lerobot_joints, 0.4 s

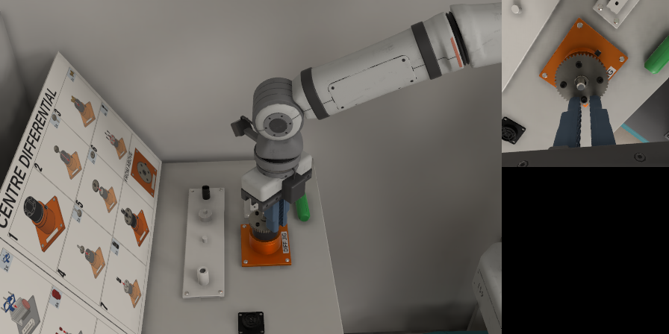R joints 2 17 99 0 64 44, 563 -17 79, 0 0 -100, -72 -70 0, 9. Torso joints 250. Base. Camera 595 675 794, 1 -76 -65, -100 0 -2
{"j1.pos": 2.0, "j2.pos": 17.2, "j3.pos": 98.8, "j4.pos": 0.0, "j5.pos": 64.0, "j6.pos": 43.9, "grip.pos": 8, "t1.pos": 249.5, "forward.pos": 0.0, "left.pos": 0.0, "turn_left.pos": 0.0}

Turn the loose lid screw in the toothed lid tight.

{"j1.pos": 2.7, "j2.pos": 16.9, "j3.pos": 99.3, "j4.pos": 0.0, "j5.pos": 63.8, "j6.pos": -9.6, "grip.pos": 9, "t1.pos": 249.5, "forward.pos": 0.1, "left.pos": 0.0, "turn_left.pos": 0.0}
